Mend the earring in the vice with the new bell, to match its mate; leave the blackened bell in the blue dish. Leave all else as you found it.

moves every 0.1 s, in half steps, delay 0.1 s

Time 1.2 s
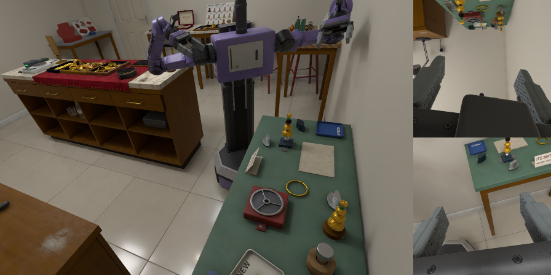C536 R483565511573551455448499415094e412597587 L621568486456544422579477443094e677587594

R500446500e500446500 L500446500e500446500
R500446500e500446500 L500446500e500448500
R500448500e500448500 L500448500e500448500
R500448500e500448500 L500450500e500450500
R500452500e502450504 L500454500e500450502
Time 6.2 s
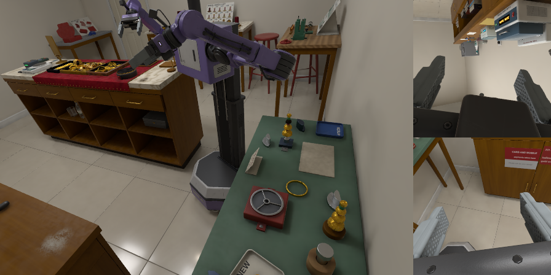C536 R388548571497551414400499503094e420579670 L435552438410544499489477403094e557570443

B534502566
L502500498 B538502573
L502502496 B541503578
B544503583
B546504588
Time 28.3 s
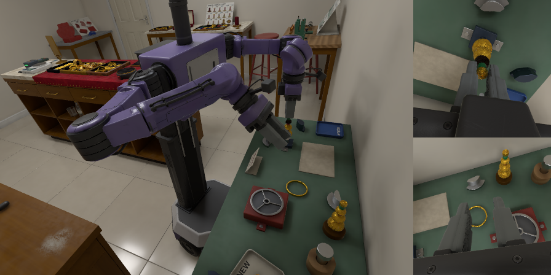C536 R540592363563569463449500414030e429563350 L563611424500600500513500599016e585572503

L500498500500344500500
L500498500500344500500e491544491
L500498500500344500500
L500498500500344500500
L500498500498344500500
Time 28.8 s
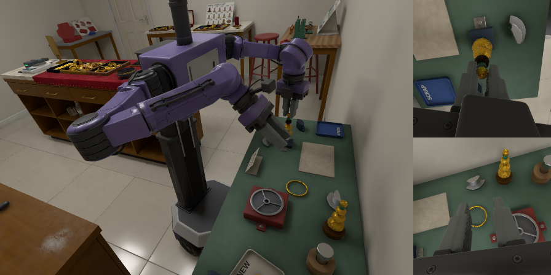C536 R540592363563569463449500414030e429563350 L563611424500600500421500561016e583580502

L500498500498344500500
L500498500498344500500
L500498500500344500500
L500498498500372500500
L500500498498418500500
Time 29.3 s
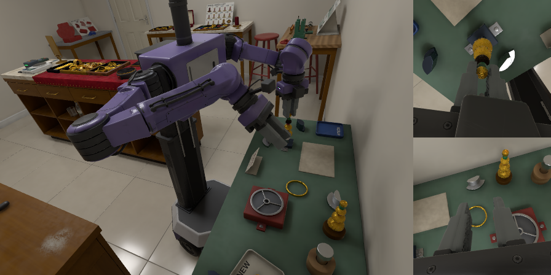C536 R540592363563569463449500414030e429563350 L563611424500600500407500463015e581587500

L500500498498460500500
hold
hold
hold
L500500500500502500510
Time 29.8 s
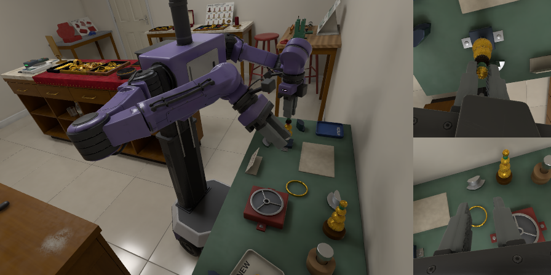C536 R540592364563569463449500414030e429563350 L563611424500600500427500432015e580590499

hold
hold
L500500500500530500500
L500498500500574500500
L500498500500616500500
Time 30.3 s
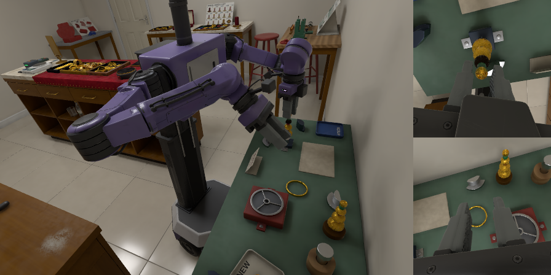C536 R540592363563569463449500414030e429563350 L563611424500600500425500434025e580590499

L500500500500642500500
L500500500500652500500
L500500502500654500500
L500498502500656500500
L500500502500656500500
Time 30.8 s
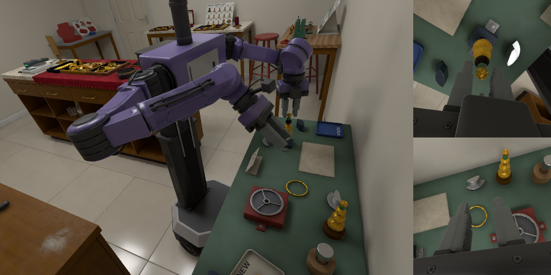C536 R540592363563569463449500414030e429563350 L563611424500600500401500515025e582584500

L500500500500656500500
L498500500500656500500e507468505
L500500500500654500500
L500500500500654500500
L500500500500656500500
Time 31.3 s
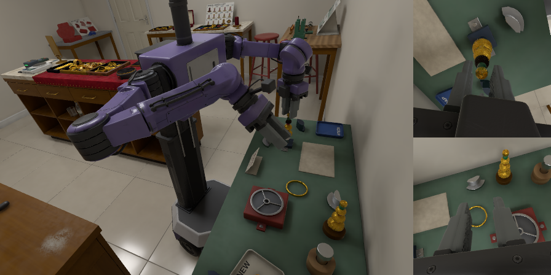C536 R540592363563569463449500414030e429563350 L563611424500600500462500593025e584577502

L500498500500656500500
L500498500500656500500
L500498500500656500500
L500500500500656500500
L500500500500656500500
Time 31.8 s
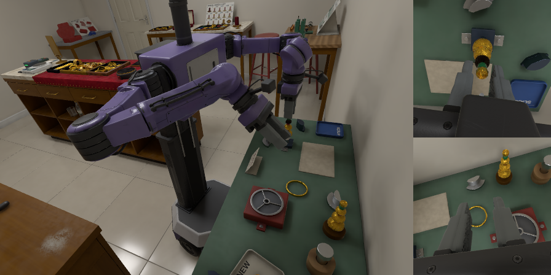C536 R540592363563569463449500414030e429563350 L563611424500600500552500586025e585569504

L500500500500656500500e501470506
L500500500500656500500
L500500500500656500500
L500498502500656500500
L500498502500656500500
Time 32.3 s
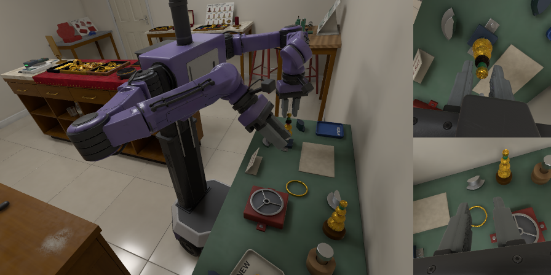C536 R540592363563569463449500414030e429563350 L563611424500600500600500499025e585562504

L500498500500656500500e498476504
L500500500500656500500
L500500500500656500500
L500500500500656500500
L500500500500656500500
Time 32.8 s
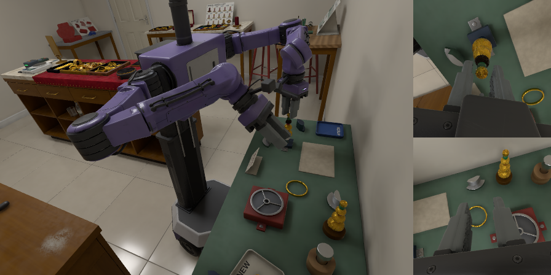C536 R540592363563569463449500414030e429563350 L563611424500600500550500413025e584557505

L500500500500656500500
L498500500500656500500e496480498
L500498500502656500500
L500500500502656500500
L500500500500628500500
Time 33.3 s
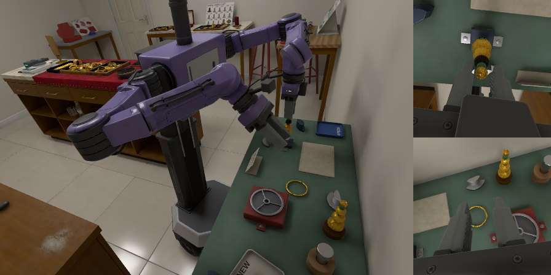C536 R540592363563569463449500414030e429563350 L563611424500600500442500418025e584552505

L500500500500582500500
L500500502500540500500
hold
hold
hold
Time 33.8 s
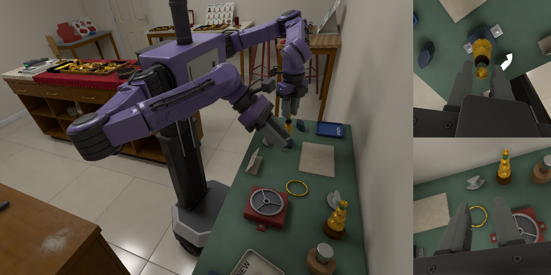C536 R540592363563569463449500414030e429563350 L563611424500600500408500462025e583549505

L500500500500500500496
hold
L500500500500500500496
hold
L500500500500500500496
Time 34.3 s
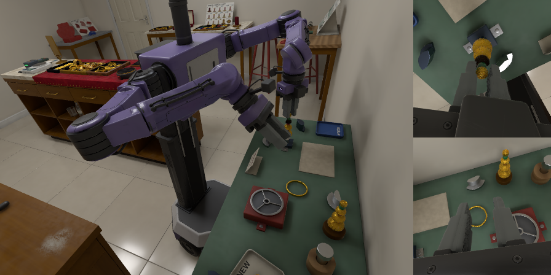C536 R540592363563569463449500414030e429563350 L563611424500600500407500463017e583549505

hold
hold
L500498500500470500500
L500498500500426500496e504516502
L500498500500384500500
L500498500500358500500
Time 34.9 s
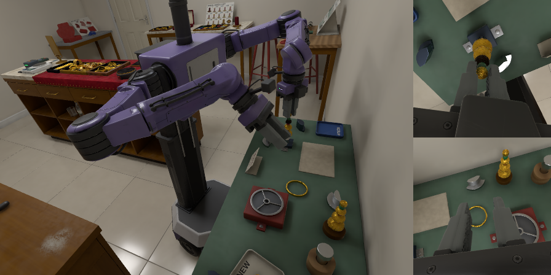C536 R540592363563569463449500414030e429563350 L563611424500600500412500452016e583550505

L500498500500348500500
L500498500500344500500
L500498500500344500500
L500498500500344500500e504526498
L500498500500344500500
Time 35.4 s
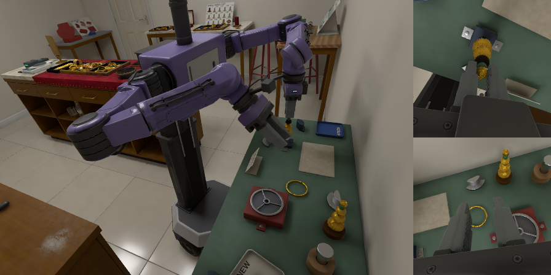C536 R540592363563569463449500414030e429563350 L563611424500600500490500400016e584554505

L500498500500344500500
L500498500500344500500
L500498500500344498500e504532500
L500498500500344498500
L500498500500344500500
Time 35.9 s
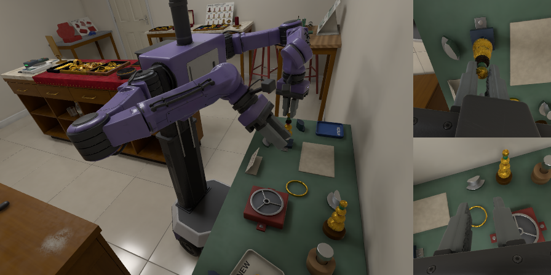C536 R540592363563569463449500414030e429563350 L563611424500600500581501441016e585559505

L500498500500344500500
L500498500500344500500
L500498500500344500500
Re500500500 L500498500500344500500e500536496
L500498500500344500500
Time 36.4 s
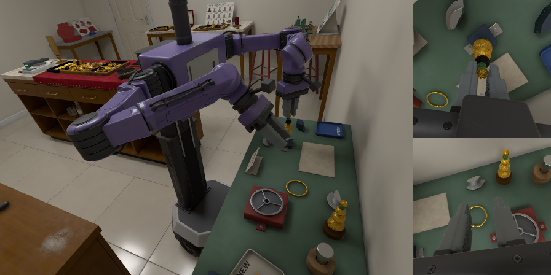C536 R540592363563569463449500414030e429563350 L563611424500600500592500539016e585565504

L500498500500344500500
L500498500500344500500
L500498500500344500500
L500498500500342500500e495540494
L500498500500342500500
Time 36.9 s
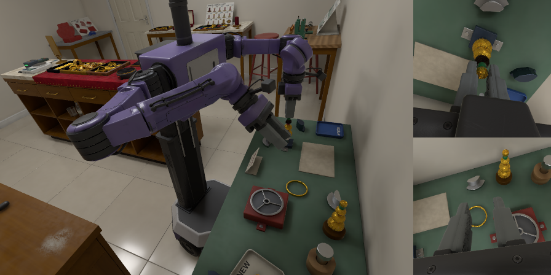C536 R540592363563569463449500414030e429563350 L563610424500600500513500599016e585572503

L500498500500344500500
L500498500500344500500
L500498500500344500500
L500498500500344500500
L500498500500344500500
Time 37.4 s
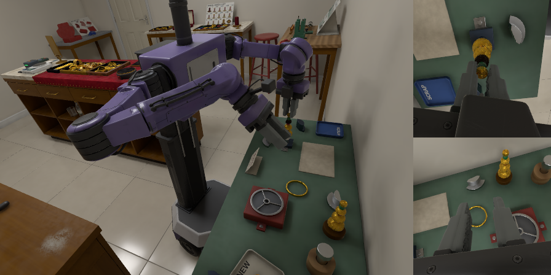C536 R540592363563569463449500414030e429563350 L563610424500600500428500569016e583579502

L500498500500344500500e485546487
L498500500500344500500
L498502500500344500500
L498500500500374500500
L500496500500418500500
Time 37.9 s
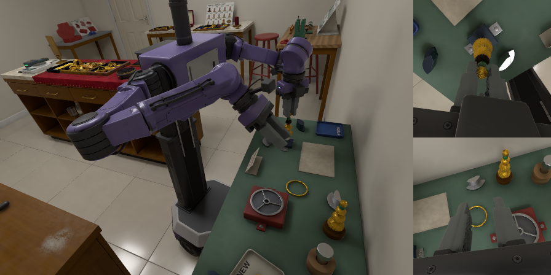C536 R540592363563569463449500414030e429563350 L563610424500600500407500463016e581587499

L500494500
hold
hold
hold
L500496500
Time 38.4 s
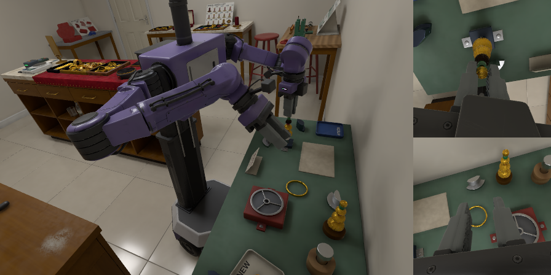C536 R540592363563569463449500414030e429563350 L563609424500600500426500433016e580589498

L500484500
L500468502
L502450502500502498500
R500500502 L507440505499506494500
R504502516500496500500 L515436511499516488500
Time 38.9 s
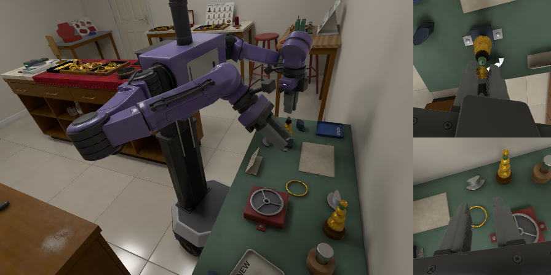C536 R540592363563569463449500414030e429563350 L563605424501600500426500433016e581586498

R509504535500490500500 L526438516496524480500
R518506567500482500500 L534438521495532472500
R525508596500476498500 L541436524495536468500
R532512620500470498500 L542434524495540466500
R535512633500466498500e572502495 L542432524495540466500
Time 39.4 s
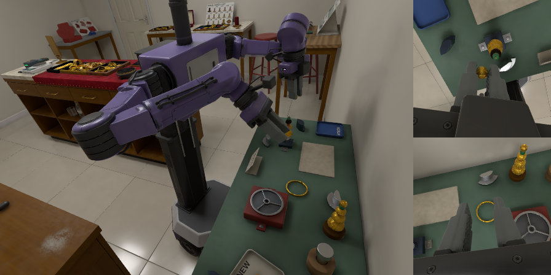C536 R543593373566568469457500410030e433563349 L568592427515599496416511447016e584575501

R537514637500464498500e582506498 L542432524495542466500
R538514641500462498500 L542432522495540466500
R536516641500462498500 L542432522495542466500
R536514641500462498500 L542432522495540466500
R536516639500464498500 L540432522495540464500
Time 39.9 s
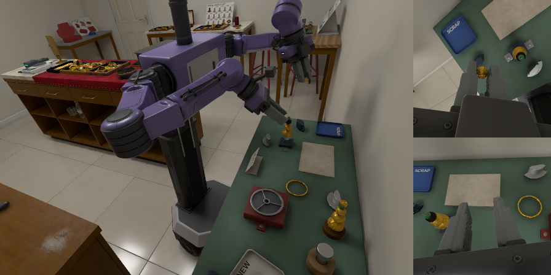C536 R550596400572568485480500402030e448563349 L577579431534593485409529471016e586565509

R539520633500464498500 L540430522495540464500
R541530611502470498500 L540430522495540464500
R542542582502478500500 L540430522495540466500
R537544549 L538430520495540466500
R531540525500494500500 L538430520495540464500
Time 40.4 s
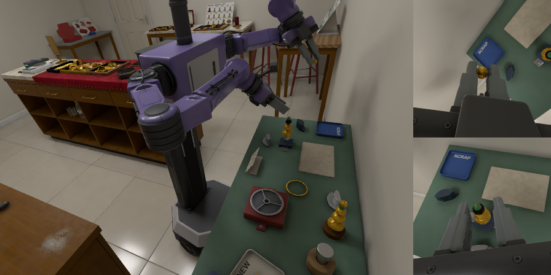C536 R557601421574567499499500400030e467564353 L584567435547584472412547491016e587561519

R519528510 L536430521495542464500
L536430521495540464500
L534432519495540466500
L532436519495536468500e493504551
L525448514496530474500e493500549
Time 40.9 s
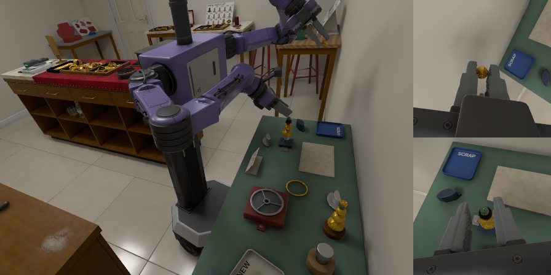C536 R561606424574567501502500400030e471567355 L592553439555569453427567513016e586562529

L519462510496522482500e494500541
L511476507e495496527
L506488503497506494500e497500510
Le498500504
hold
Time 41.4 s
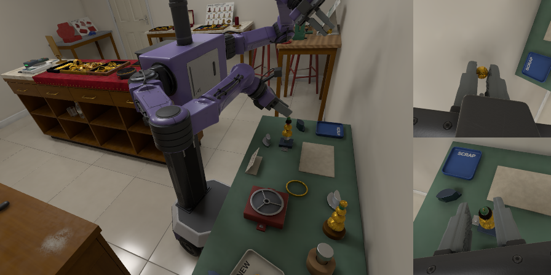C536 R561606424574567501502500400030e471567355 L595547441556562445437575520016e585562536

hold
hold
R506508499
R512514499
R516522500
R518526500500500500497
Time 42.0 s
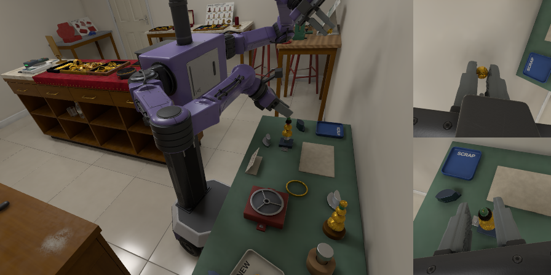C536 R562607424574567501502500400030e472567355 L595546441556562445437575520016e585562536

R518526500500498500496
R516524500500498500497
R512516501
R506508501500500500497
R502502500
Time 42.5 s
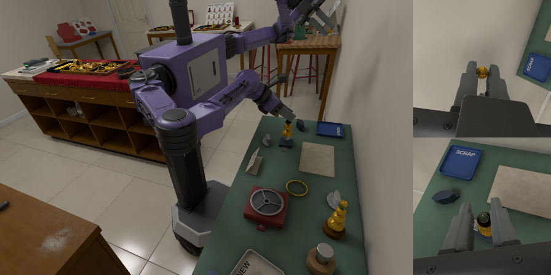C536 R565612424574567502502500400021e473570356 L595547441556562445437575520016e585562536

R500500500500500500497
Re500508502
R500500500500500500497
hold
R500500500500500498497
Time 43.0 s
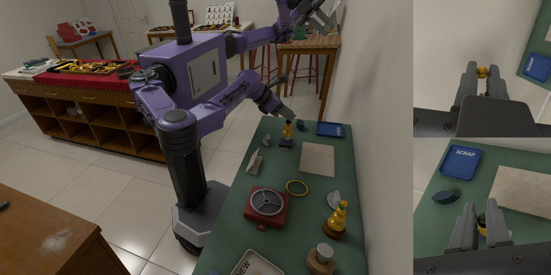C536 R565612424574567502502500400015e474571356 L595547441556562445437575520016e585562536

hold
R500500500500500500497
hold
hold
hold
R500484500
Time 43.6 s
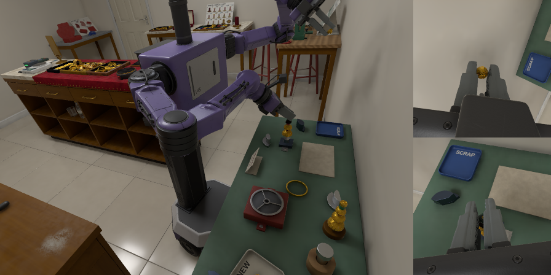C536 R565612424574567502502500400011e474571356 L595547441556562445437575520016e585562536

R498470502
R501460508500498498500
R502464520500496498500
R504496542500490498500
R506534564500486500500
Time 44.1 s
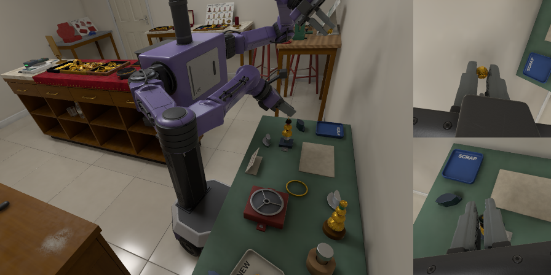C536 R566607425574567502503500400011e474569357 L595547441556562445437575520016e585562536

R508570586500482500500
R511590597500480500500 L500500500
R512596601502478498500
R509598598502478498500
R505594578502482498500
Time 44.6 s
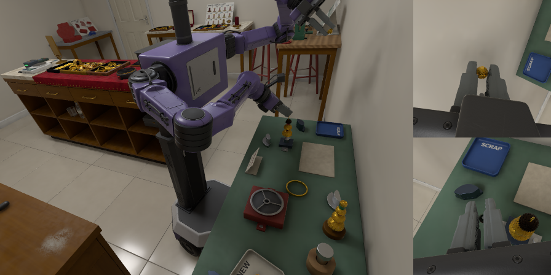C536 R568618440574567510514500401011e483575363 L595547441556562445437575520016e585562536

R503588556500486498500
R501576530
R499560514
R498538504
hold
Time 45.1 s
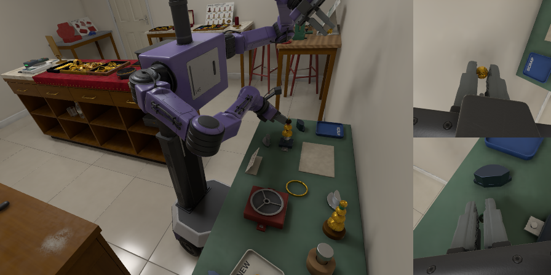C536 R569634450573566517522500403011e488585369 L595547441556562445437575520016e585562536

hold
R500502500
hold
hold
R500508500
R500514500
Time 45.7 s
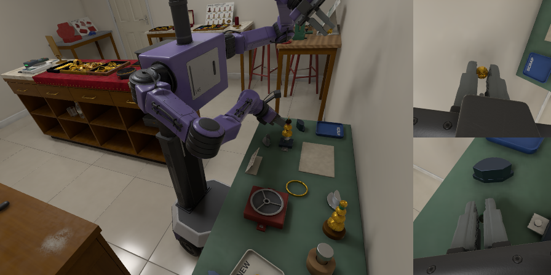C536 R568637451573566517523500403011e488586369 L595547441556562445437575520016e585562536

R500520500
R500522500
R500520500
R500516500
hold
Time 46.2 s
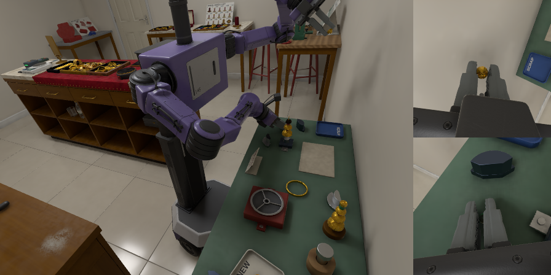C536 R569640451573566517523500403011e488588370 L595547441556562445437575520016e585562536

hold
hold
R500502500500500500513
hold
hold
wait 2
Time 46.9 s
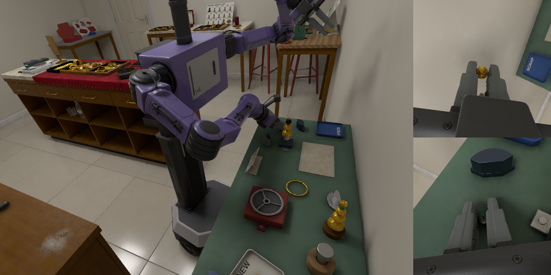C536 R569641451573566517523500403024e488589370 L595547441556562445437575520016e585562536

hold
R500496500
R500480500
R500462500
R498442496e501474490
R495430490500502500514
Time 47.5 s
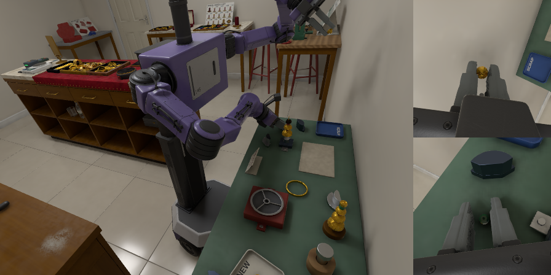C536 R569640451574566517523500403024e488587369 L595547441556562445437575520016e585562536

R490416477500506502500
R484406461500510502500
R476398438500514502500
R468394419500518502500
R463390405500520502500
